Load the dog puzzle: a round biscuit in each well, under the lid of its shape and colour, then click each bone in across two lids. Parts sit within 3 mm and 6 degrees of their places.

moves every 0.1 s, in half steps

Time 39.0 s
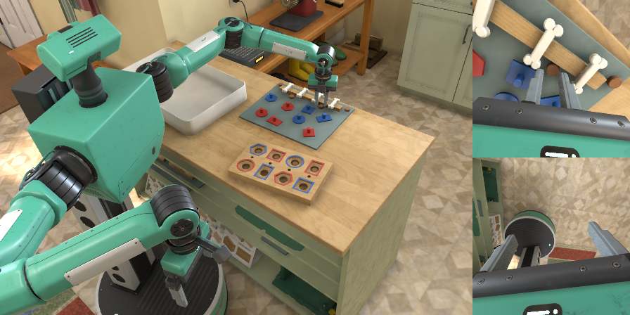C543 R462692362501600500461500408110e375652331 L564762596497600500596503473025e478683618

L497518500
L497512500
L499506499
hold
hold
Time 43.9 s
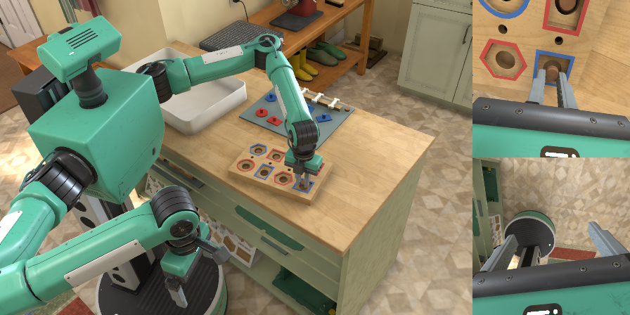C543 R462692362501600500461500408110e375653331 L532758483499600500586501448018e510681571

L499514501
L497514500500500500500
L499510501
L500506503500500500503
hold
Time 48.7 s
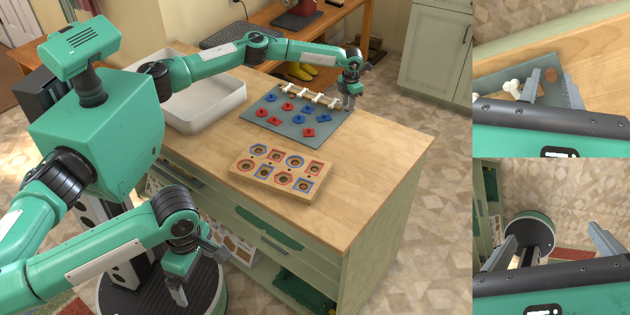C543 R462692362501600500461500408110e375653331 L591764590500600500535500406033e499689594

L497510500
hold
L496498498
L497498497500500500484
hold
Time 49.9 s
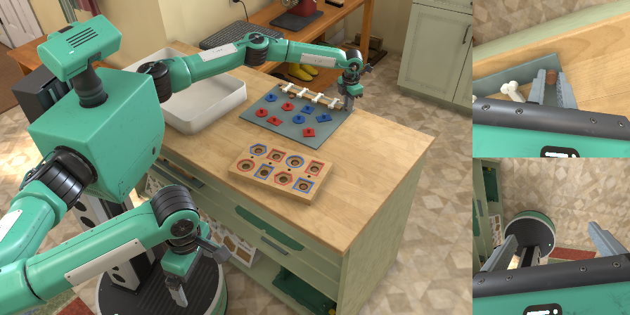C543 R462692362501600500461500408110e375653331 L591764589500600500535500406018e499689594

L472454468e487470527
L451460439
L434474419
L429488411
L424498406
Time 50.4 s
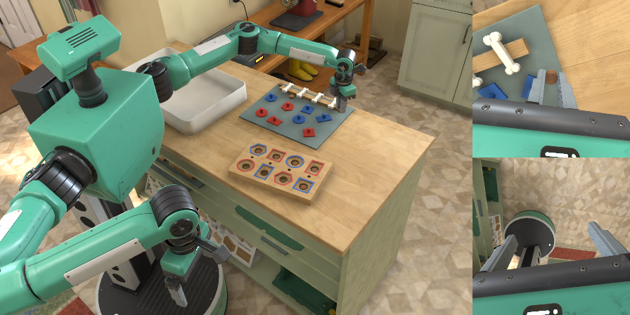C543 R462692362501600500461500408110e375653331 L579756574500600500535500406018e492683604

L424498406
L424498406e494494506
L426498405e500494500
L424498406e506496494
L426500408e509498489
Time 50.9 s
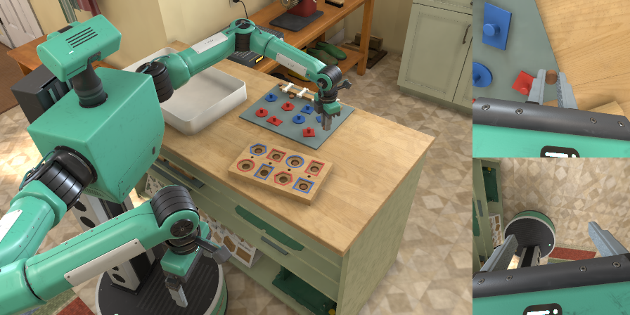C543 R462692362501600500461500408110e375652331 L560756550500600500535500406018e489681608

L424500406
L426500408501500501500
L424498406
L426498405
L426498408e529496461
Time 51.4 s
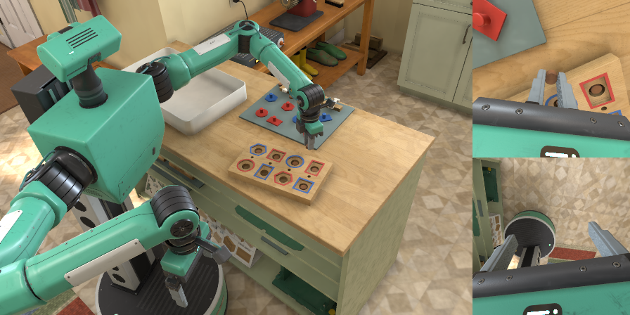C543 R462692362501600500461500408110e375653331 L541757525500600501535501406018e494681603

L427498409e532494456
L426500408e535496447
L427500409e537500443
L434500419e532502447
L445500431e528502451
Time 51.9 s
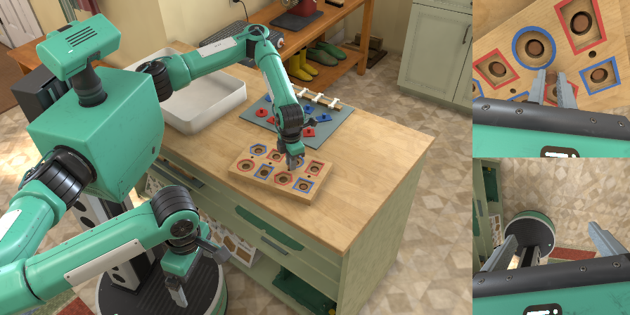C543 R462692362501600500461500408110e375652331 L523757501500600501535501406018e502680590

L459504451e521504461
L474502470e513502473
L486502486
hold
hold
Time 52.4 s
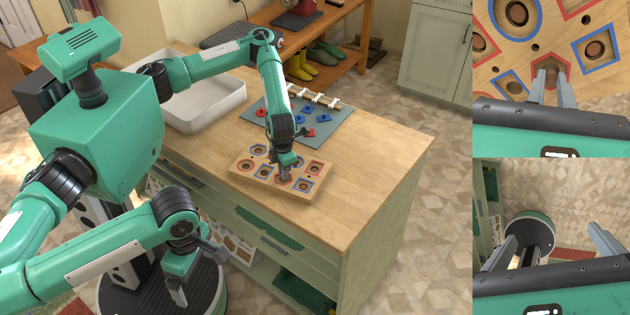C543 R462692362501600500461500408110e375653331 L517758494499600501535501406018e505681583

hold
hold
hold
L500498503
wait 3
L499506501
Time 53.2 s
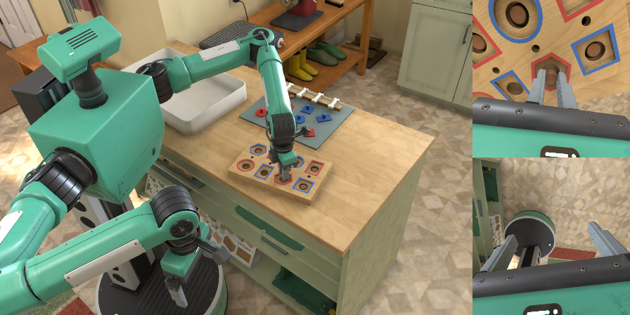C543 R462692362501600500461500408110e375653331 L517758494499600500535501406018e505681584

L497512503
L497514503
L499512501
L499510501
L499508501499500499503
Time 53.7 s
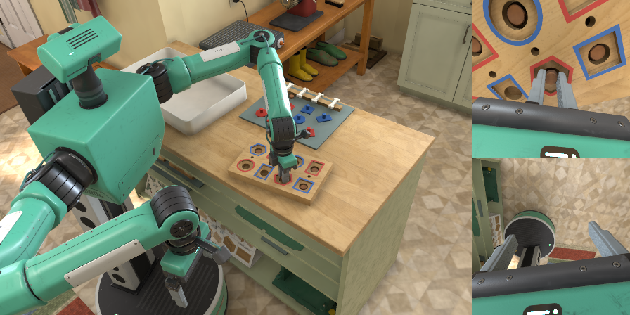C543 R462692362501600500461500408110e375653331 L517761494499600500535501406018e505682583

hold
hold
hold
hold
L499482501
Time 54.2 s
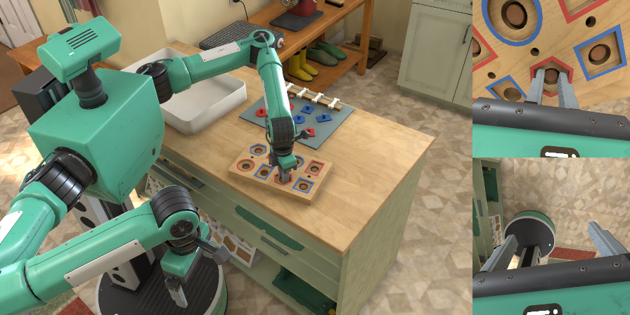C543 R462692362501600500461500408110e375653331 L517762494500600500535500406021e505683584

L500466508500500500504
L505464543
L509474579500496500500
L513486604500494500500e450492584
L514494611500494500500
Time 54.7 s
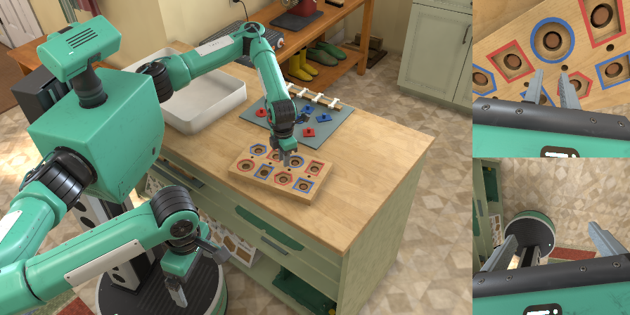C543 R462692362501600500461500408110e375653331 L519755511500600500537500407025e498680597

L517498611500496500500
L514502611500496500500
L516500612500494500500
L514498611503494500500
L514498611503496500500
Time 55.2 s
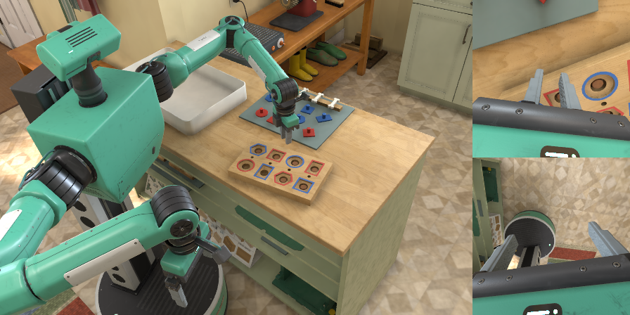C543 R462692362501600500461500408110e375652331 L523755540500600500541500409025e479682617

L514498611500496500500
L514498611500494500500
L514498611501494499500
L516498609501494499500
L516498609500494500500
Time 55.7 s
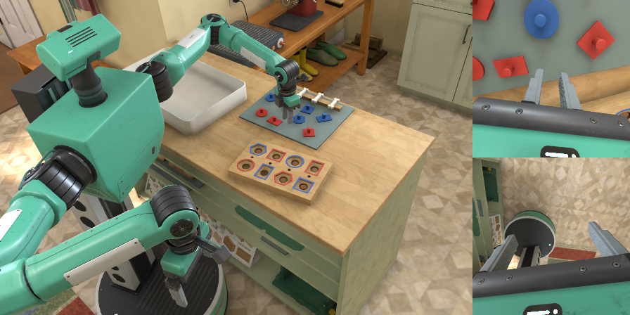C543 R462692362501600500461500408110e375652331 L527755569500600500545500411025e461683630

L516498609
L514498611500496500500e454508519
L513498609501494499500e457510516
L513498609501494499500e464508512
L514498608501494499500e472504508
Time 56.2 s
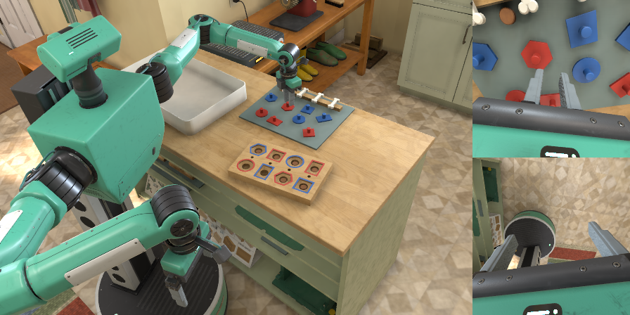C543 R462692362501600500461500408110e375653331 L532755598500600499549499413025e448685635

L514500605500494500500e483504505
L512502594e489506503
L509506579503496500500
L506510555
L502510531501498499500
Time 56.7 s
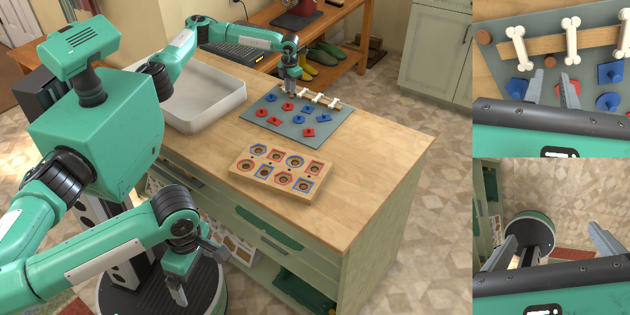C543 R462692362501600500461500408110e375653331 L535758618500600500552500415025e445686636

L500504511
L498500504
hold
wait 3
L497496497
L497496494
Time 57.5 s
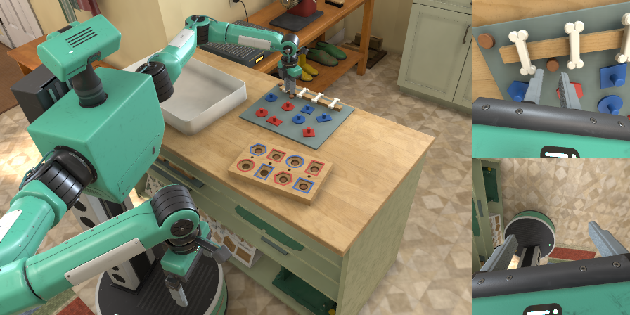C543 R462692362501600500461500408110e375653331 L535758619500600500553500415025e445686636

hold
hold
hold
L500504500500498500500
L500510500
L499518499
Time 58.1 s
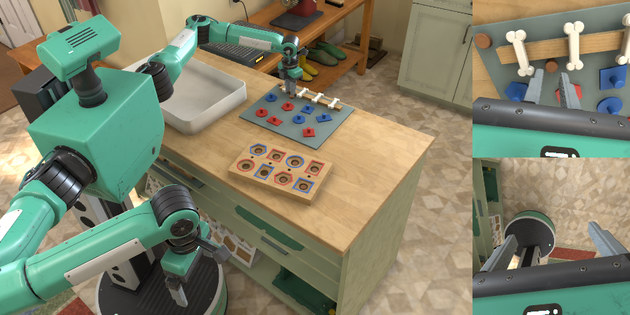C543 R462692362501600500461500408110e375652331 L535760619500600500553500415025e445686636

L499522499
L499522499
L497518500
L497512500
L499506499
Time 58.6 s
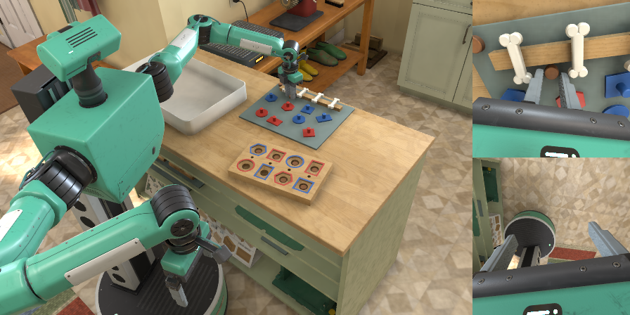C543 R462692362501600500461500408110e375653331 L535765619500600500553500415025e446685636

L499502499
hold
hold
L497498500500500500493
hold
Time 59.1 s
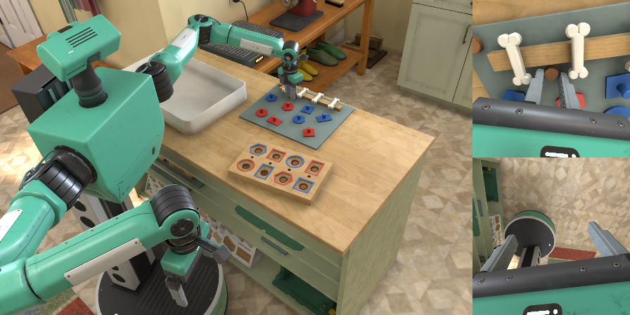C543 R462692362501600500461500408110e375653331 L535766619500600500553500415023e447685636

hold
L499496499
hold
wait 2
L497480497500504500500
L495460489500508500500
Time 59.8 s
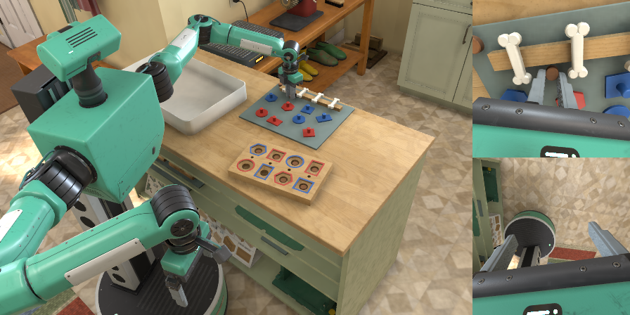C543 R462692362501600500461500408110e375653331 L535764618500600500552500415019e447685636

L484448460500516500500
L473450429500524500500
L468466406500528500500
L464484393500530500500
L463496389500530500500
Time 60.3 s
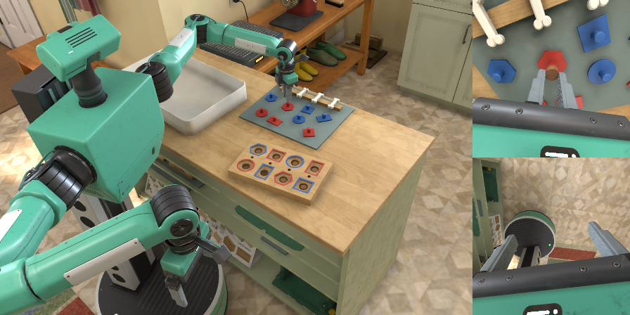C543 R462692362501600500461500408110e375652331 L529755600500600500534500406019e445685636

L463498389500528500500e521502491
L460498389499528501500
L462498387499530501500
L463498389500530500500
L463498389500528500500
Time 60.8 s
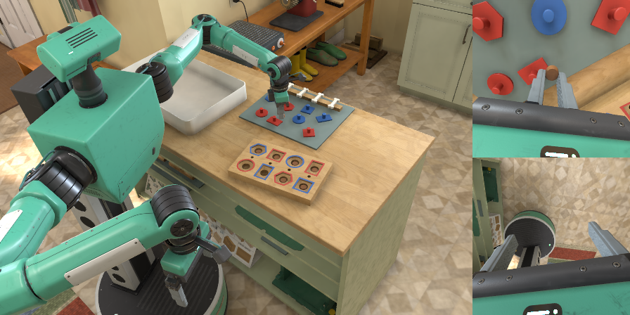C543 R462692362501600500461500408110e375653331 L520755571500600501508501400019e453684633

L462498387499528501500
L462498387499528501500
Re503498500 L463498389497528500500e575488457
L463498389499530499500
L464498390500530500500
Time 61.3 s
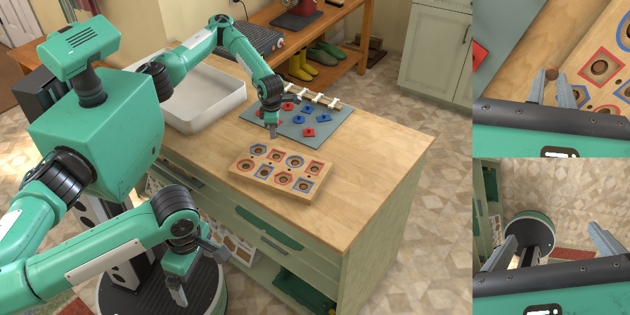C543 R462692362501600500461500408110e375652331 L511755541500600500482500402019e471682624

L462500387499528501500
L463498389499528501500
L463500392499528499500e584490412
L466504403499528499500
L471504417499524501500
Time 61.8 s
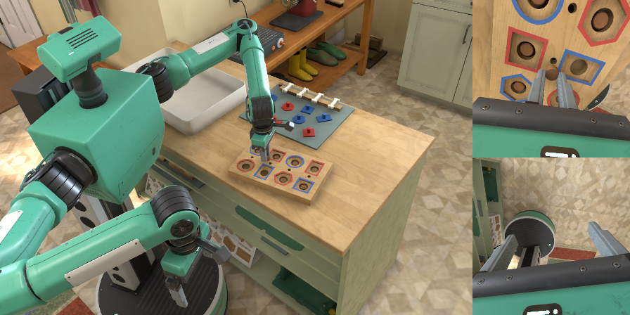C543 R462692362501600500461500408110e375653331 L502755513500600500457500410019e493680603

L480508442499518501500
L488512464497512500500
L493508487
L496502498500502500500
L499498501500500500500
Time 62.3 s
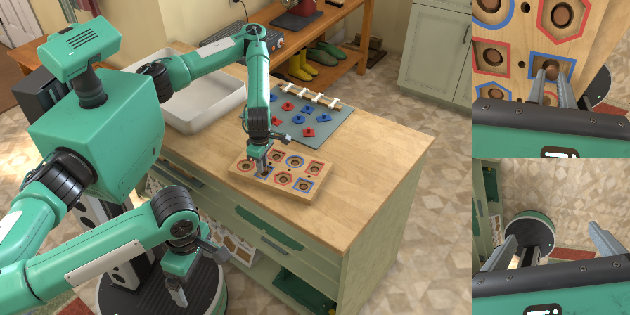C543 R462692362501600500461500408110e375653331 L499758504500600500449499414019e499681595

hold
hold
hold
L498500504
hold
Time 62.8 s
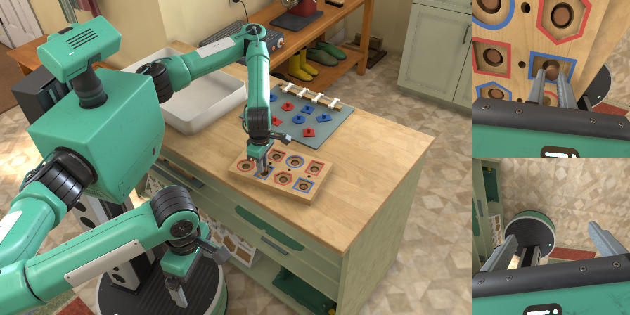C543 R462692362501600500461500408110e375653331 L499758504499600499449499414019e499681595

L498500504
hold
hold
hold
L499504501
L499510501
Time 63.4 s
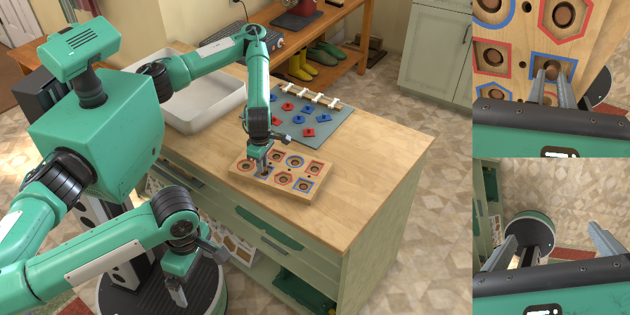C543 R462692362501600500461500408110e375653331 L499758505499600499449499414019e499682596

L499514501
L499514501
L499512501
L497508500500500500503
hold
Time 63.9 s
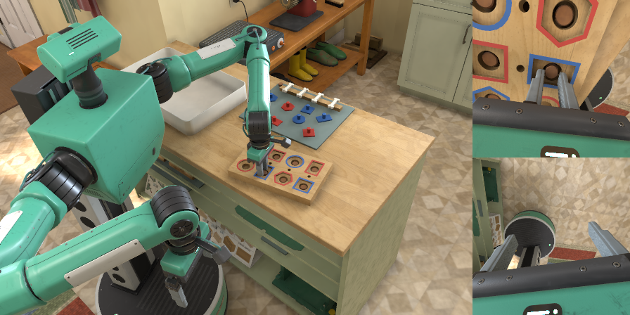C543 R462692362501600500461500408110e375653331 L499762505499600500449499414022e499683595

hold
hold
hold
L498480504
L500464511500498500511
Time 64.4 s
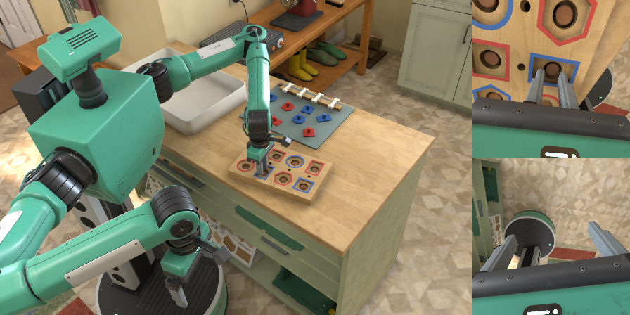C543 R462692362501600500461500408110e375653331 L499759505499600499449499414022e499683595

L507464545500486500500
L515476582500472500500e443490576
L519488607500466500500
L520496614500464500500
L521500615501464499500
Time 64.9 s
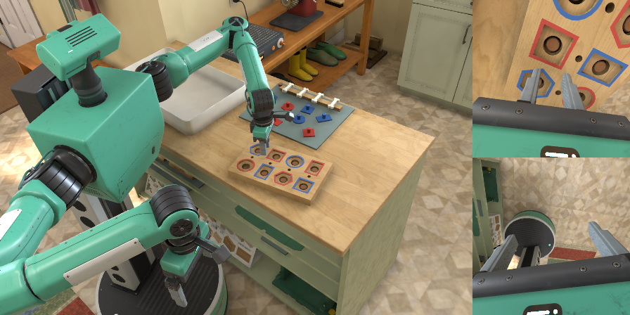C543 R462692362501600500461500408110e375652331 L503755525499600499470499405033e483681614

L523498614503464500500
L520498614503466500500
L521500612500466500500
L521498612500464500500
L520498614501464499500e417510538
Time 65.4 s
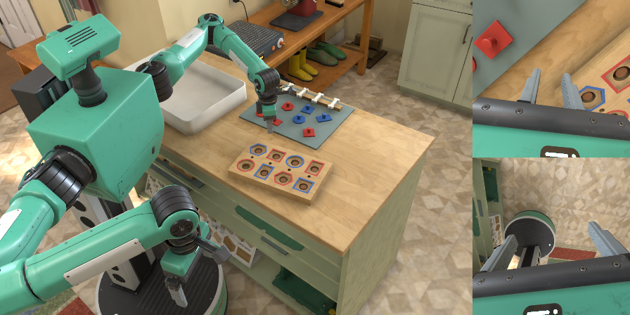C543 R462692362501600500461500408110e375652331 L509755558499600499505499400033e458683631

L520498614501466499500e421512531
L521498612501466499500e432514524
L521498612501464501500e442508520
L520500611501464501500e449506516
L520498611501464499500e452506513
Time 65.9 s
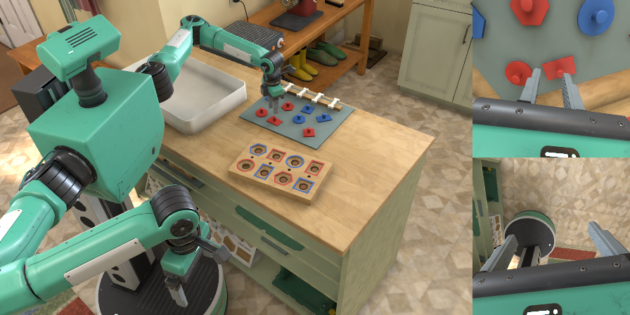C543 R462692362501600500461500408110e375652331 L515755587499600500536500407033e440686638

L520498611501464499500e462508509
L520498614501466499500e470504506
L521498612501466499500e479504504
L520498611501464499500e486502502
L520498611501464499500e493502501
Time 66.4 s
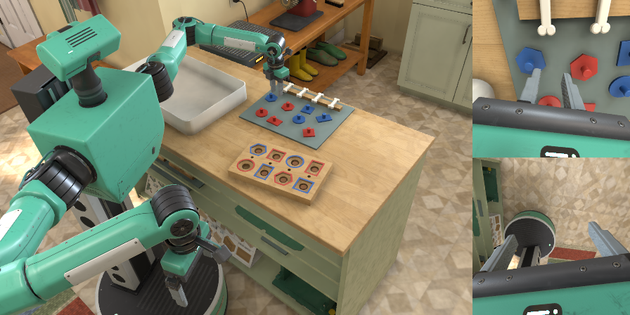C543 R462692362501600500461500408110e375652331 L521755617500600500564500423033e431687639

L520498611501464499500e500502500
L520498608501466499500e507500499
L519502598500468500500e514496498
L515506582501470499500e521498496
L511508555501478499500e517498498
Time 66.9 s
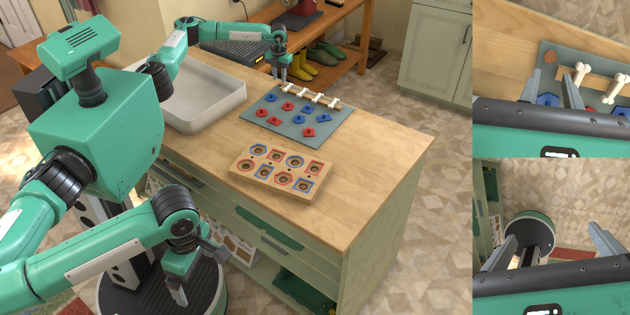C543 R462692362501600500461500408110e375652331 L526757642500600500583500445033e433688639

L506508533501486499500e514498498
L501506516
L500498503501498499500
hold
hold
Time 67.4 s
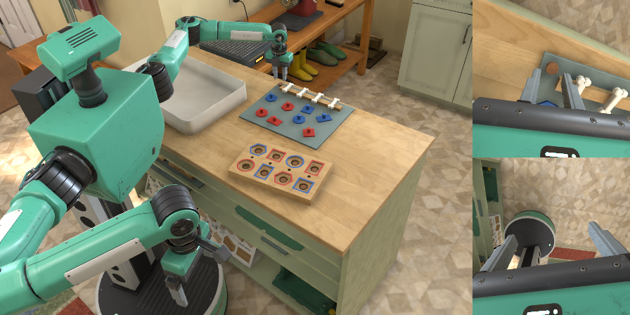C543 R462692362501600500461500408110e375653331 L526758645500600500586500449033e434687639

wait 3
L497496497
hold
hold
L499498499
hold
L499504499
L500516500
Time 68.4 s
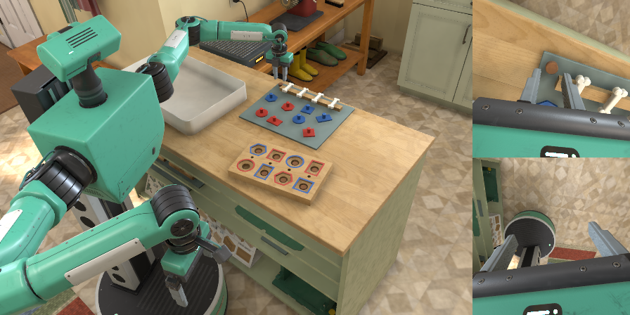C543 R462692362501600500461500408110e375653331 L526758645500600501586500449033e434687639

L501526501
L500528500
L499522499
L497514500
L497506500
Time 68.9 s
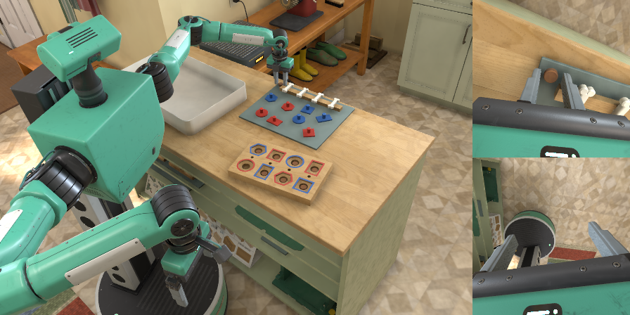C543 R462692362501600500461500408110e375653331 L527765645500600500586500449033e436687639

hold
hold
L499496499500500500485
hold
hold
